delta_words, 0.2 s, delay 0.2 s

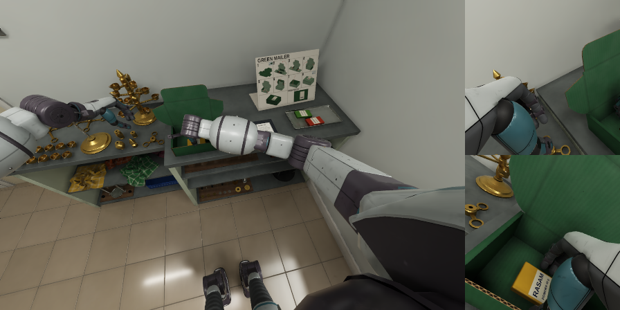R -201 671 545, 0 100 0, -20 0 98, 72, tips 22 12 153, 30 105 154, 6 104 154. L -470 495 516, 26 95 17, 2 17 -98, 26, tips 22 -35 153, 30 -81 155, 6 -81 155. Base. Camera 693, 0 83 56, 100 0 0

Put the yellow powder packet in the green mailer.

R right 0 tipaway 0 close 11t500508500i500494500m500498500 L right 0t500500500i500500500m500499500 B500500500
